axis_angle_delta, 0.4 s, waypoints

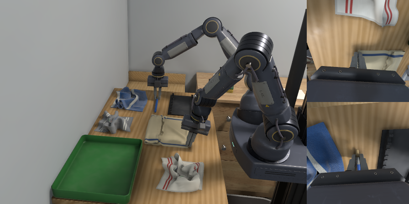R 557 -290 22, 0 0 -100, -100 -5 0, 12. L 375 125 19, 21 0 -98, 98 -1 21, 2. Base. Camera 418 1105 706, 10 -88 -46, -99 -13 2

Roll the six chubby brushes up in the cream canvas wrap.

right position: 0.3 -0.1 -0.7; rotation: -0.09 -0.97 0.21 0.1; gripper: 0.7
left position: 0.0 0.0 0.0; rotation: -1.00 -0.08 0.05 0.1; gripper: 0.0
base: 0.0 0.0 0.0
